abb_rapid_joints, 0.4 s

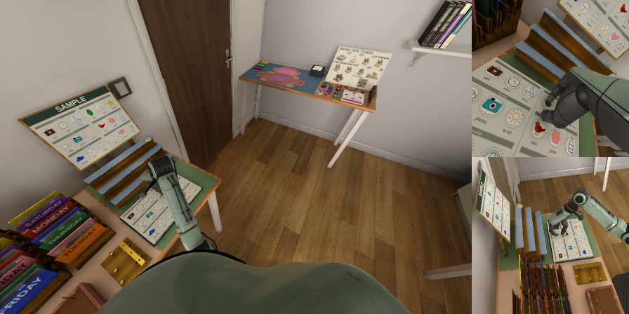R joints 5 19 110 15 -96 -20, 637 24 36, -3 -1 -100, 93 37 -3, 12, tips 20 33 148, 21 75 148, 8 52 86, -13 49 77. Torso joints 544. Base. Camera 93 -45 722, 55 -38 -75, -57 -82 0
MoveAbsJ [4.6,18.8,109.7,14.9,-95.8,-20.1], vmax, fine, tool0;
g_MoveTo 11.8;
Set_thumb [19.9,32.6,148.2];
Set_index [21.1,74.9,147.8];
Set_middle [8.1,52.1,86.0];
Set_ring [-13.3,48.8,76.7];
Set_torso [543.6];
Set_base [0.0,0.0,0.0];

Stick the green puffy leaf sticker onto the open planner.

MoveAbsJ [5.1,18.8,111.2,15.1,-97.6,-20.2], vmax, fine, tool0;
g_MoveTo 9.6;
Set_thumb [19.5,37.1,148.8];
Set_index [19.5,79.7,150.2];
Set_middle [8.1,52.2,87.4];
Set_ring [-13.3,48.3,77.6];
Set_base [0.1,0.0,0.0];
